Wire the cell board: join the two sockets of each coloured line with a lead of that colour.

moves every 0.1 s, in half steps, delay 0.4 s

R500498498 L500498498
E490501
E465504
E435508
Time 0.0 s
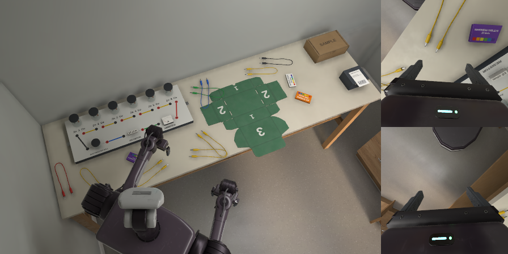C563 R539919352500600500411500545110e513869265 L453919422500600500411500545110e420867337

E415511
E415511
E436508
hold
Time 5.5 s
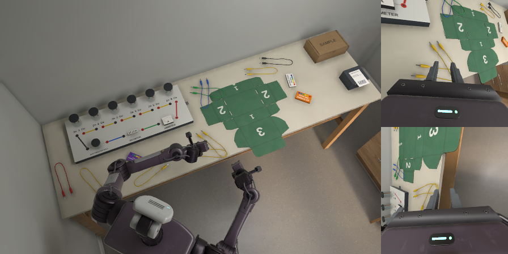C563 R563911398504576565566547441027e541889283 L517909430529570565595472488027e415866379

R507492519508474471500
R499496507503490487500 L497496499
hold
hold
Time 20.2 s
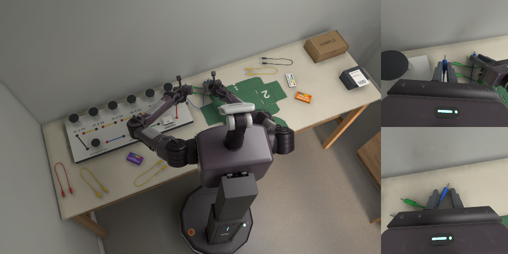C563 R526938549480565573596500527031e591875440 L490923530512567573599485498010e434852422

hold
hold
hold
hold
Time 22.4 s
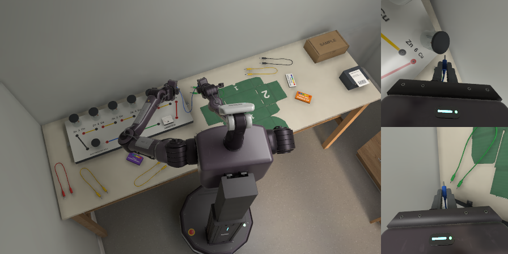C563 R509907518477571567512570429011e580888416 L474908519519573566501433574011e424856404

R467472434471574563500e484486520 L467468476473436440500
R471476442471568555500e480484520 L472474479476440449500
R482484462481546538500e486488516 L484482486484460466500
R492490481490524519500e491494507 L495490491490480481500
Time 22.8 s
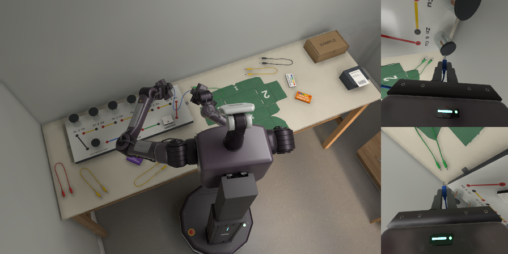C563 R502902504477574563447545428011e579888418 L466902514522575563443457570011e423857400

R501496492495510507500 L500494496495490491500
hold
hold
L502498498
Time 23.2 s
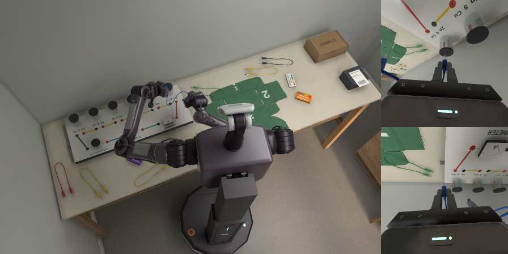C563 R495897492476576560408502461011e577884423 L459897509525576559409498542010e422857398

hold
hold
hold
hold
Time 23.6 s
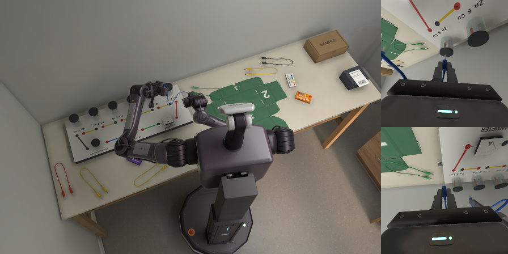C563 R495897492476577559407500463011e577884423 L459896509525577559408500539010e422857398

hold
hold
Re506502501
Re513502506
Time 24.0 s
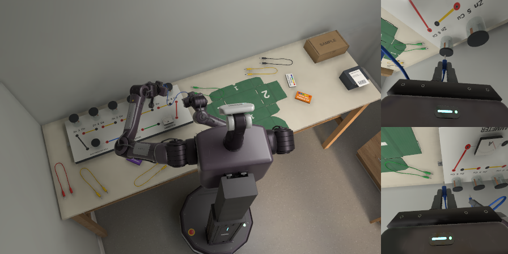C563 R495897492477577560407500463011e577884423 L459897509525577559408500539010e422857398

R502496498e513502506
R502498498e508502501
hold
hold
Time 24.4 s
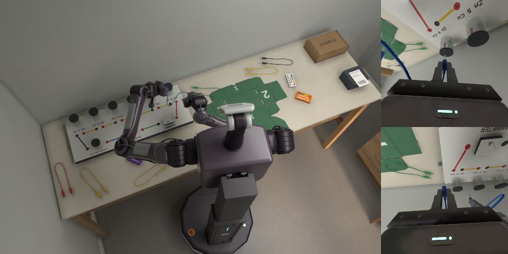C563 R495897492477577560407500463011e579884424 L459897509525577559408500539010e422857398

hold
B500502505
B500506516
B499510531
